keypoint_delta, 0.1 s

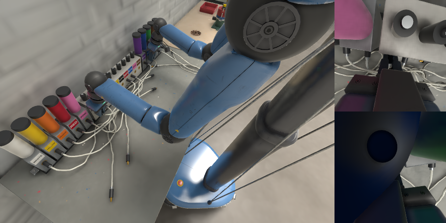R -71 599 884, -24 96 12, 45 0 89, 14. L -284 599 438, -25 96 12, 44 0 90, 14. Base. Camera 1507, 4 80 60, 100 -5 0

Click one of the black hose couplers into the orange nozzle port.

R480500510508500513496500488 L484501511484497490496497516 B499500499
